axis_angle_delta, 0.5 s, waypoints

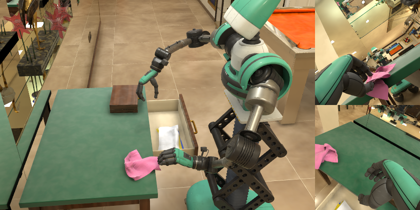R 447 -130 987, -13 29 -95, 98 17 -8, 47, tips 15 16 124, 21 78 125, 4 78 125, -13 79 122, -27 80 109. L 412 166 826, 86 -15 -49, -49 8 -87, 13, tips 15 -34 124, 21 -62 126, 4 -61 125, -13 -62 122, -28 -65 110. Base. Camera 531 1254 1806, -8 -84 -53, -100 9 0

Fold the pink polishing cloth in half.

right rotation: -0.99 0.09 0.12 0.5; gripper: 4.7; thumb: 0.0 0.0 0.0; index: 0.0 0.0 0.0; middle: 0.0 -0.1 0.0; ring: 0.0 0.0 0.0; little: 0.0 0.0 0.0
left position: -0.2 0.1 -0.4; rotation: 0.27 0.53 0.80 0.3; gripper: 0.0; thumb: 0.0 -0.6 0.0; index: 0.0 1.3 0.0; middle: 0.0 1.1 0.0; ring: 0.0 1.2 0.0; little: 0.0 1.2 0.0
base: 0.0 0.0 0.0
